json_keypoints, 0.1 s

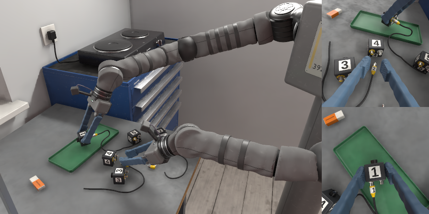R 753 -453 52, 50 0 -86, 0 -100 0, 38. L 660 -273 42, 50 -67 -55, -80 -60 0, 22. Camera 885 348 628, -43 -75 -51, -87 50 -1
{"right": {"points": [692.3, -452.9, 156.1, 752.6, -423.5, 52.4, 752.8, -482.0, 52.4]}, "left": {"points": [600.0, -193.0, 107.9, 643.6, -285.9, 42.2, 677.3, -260.4, 42.1]}}

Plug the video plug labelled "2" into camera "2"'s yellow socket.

{"right": {"points": [692.0, -453.3, 141.4, 751.6, -428.4, 37.3, 751.8, -477.0, 37.2]}, "left": {"points": [603.8, -198.1, 88.7, 647.7, -290.8, 22.9, 681.3, -265.2, 22.9]}}
